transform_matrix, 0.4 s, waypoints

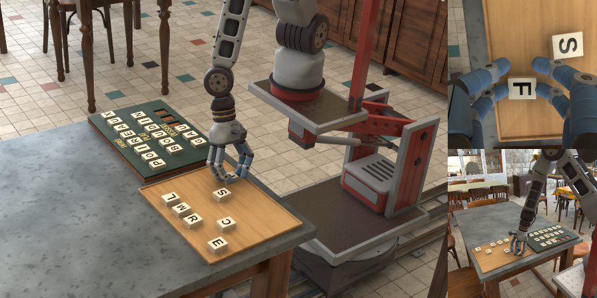R 694 244 32, 1 34 -94, 100 -2 1, 24, tips 18 -21 145, 18 19 145, -18 24 146, -18 -26 146. Base. Camera 1491 1342 936, -49 -70 -52, -83 55 4
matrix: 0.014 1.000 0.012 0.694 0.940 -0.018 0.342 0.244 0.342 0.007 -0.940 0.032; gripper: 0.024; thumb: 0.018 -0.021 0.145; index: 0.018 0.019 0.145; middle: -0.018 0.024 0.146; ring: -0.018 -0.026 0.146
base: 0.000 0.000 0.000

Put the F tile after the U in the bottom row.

matrix: 0.014 1.000 0.012 0.694 0.940 -0.018 0.342 0.236 0.342 0.007 -0.940 0.058; gripper: 0.035; thumb: 0.018 -0.026 0.147; index: 0.018 0.025 0.147; middle: -0.018 0.025 0.147; ring: -0.018 -0.025 0.147
